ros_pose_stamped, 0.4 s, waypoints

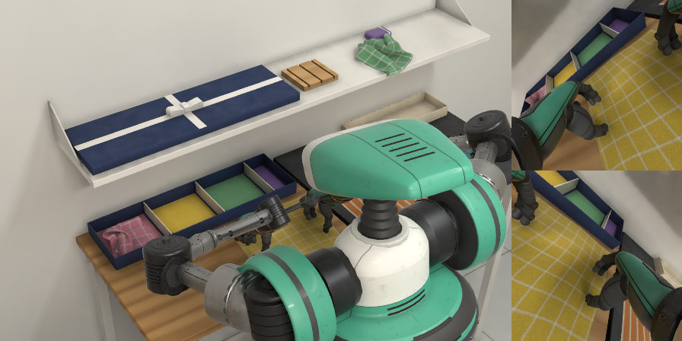R 504 -239 795, 0 0 -100, 100 -3 0, 49, tips 14 15 124, 24 79 125, 6 79 125, -10 41 65, -21 39 59. L 510 -51 795, 0 -1 -100, -100 4 0, 48, tips 15 -15 125, 24 -78 126, 7 -78 125, -10 -40 66, -21 -39 60. Base. Camera -683 749 2119, 66 -44 -60, -55 -83 0
right_pose: {position: {x: 0.5037, y: -0.2385, z: 0.7947}, orientation: {x: 0.718, y: 0.696, z: 0.000, w: 0.002}}
right_gripper: {position: 0.0487}
right_thumb: {thumb_x: 0.0145, thumb_y: 0.0150, thumb_z: 0.1244}
right_index: {index_x: 0.0238, index_y: 0.0786, index_z: 0.1253}
right_middle: {middle_x: 0.0065, middle_y: 0.0788, middle_z: 0.1252}
right_ring: {ring_x: -0.0099, ring_y: 0.0407, ring_z: 0.0654}
right_little: {little_x: -0.0215, little_y: 0.0393, little_z: 0.0593}
left_pose: {position: {x: 0.5102, y: -0.0507, z: 0.7949}, orientation: {x: 0.691, y: -0.722, z: 0.005, w: 0.005}}
left_gripper: {position: 0.0484}
left_thumb: {thumb_x: 0.0147, thumb_y: -0.0147, thumb_z: 0.1246}
left_index: {index_x: 0.0238, index_y: -0.0779, index_z: 0.1257}
left_middle: {middle_x: 0.0066, middle_y: -0.0783, middle_z: 0.1252}
left_ring: {ring_x: -0.0099, ring_y: -0.0401, ring_z: 0.0660}
left_little: {little_x: -0.0211, little_y: -0.0389, little_z: 0.0596}
base: {forward: 0.0000, left: 0.0000, turn_left: 0.000}

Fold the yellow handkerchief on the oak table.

right_pose: {position: {x: 0.5030, y: -0.2391, z: 0.7903}, orientation: {x: 0.718, y: 0.696, z: -0.006, w: -0.005}}
right_gripper: {position: 0.0254}
right_thumb: {thumb_x: 0.0148, thumb_y: 0.0196, thumb_z: 0.1244}
right_index: {index_x: 0.0237, index_y: 0.0713, index_z: 0.1253}
right_middle: {middle_x: 0.0065, middle_y: 0.0716, middle_z: 0.1250}
right_ring: {ring_x: -0.0100, ring_y: 0.0408, ring_z: 0.0648}
right_little: {little_x: -0.0208, little_y: 0.0394, little_z: 0.0584}
left_pose: {position: {x: 0.5091, y: -0.0512, z: 0.7898}, orientation: {x: 0.692, y: -0.722, z: -0.001, w: 0.008}}
left_gripper: {position: 0.0329}
left_thumb: {thumb_x: 0.0146, thumb_y: -0.0217, thumb_z: 0.1246}
left_index: {index_x: 0.0240, index_y: -0.0695, index_z: 0.1257}
left_middle: {middle_x: 0.0066, middle_y: -0.0695, middle_z: 0.1251}
left_ring: {ring_x: -0.0099, ring_y: -0.0409, ring_z: 0.0660}
left_little: {little_x: -0.0214, little_y: -0.0399, little_z: 0.0582}
base: {forward: 0.0000, left: -0.0003, turn_left: 0.000}
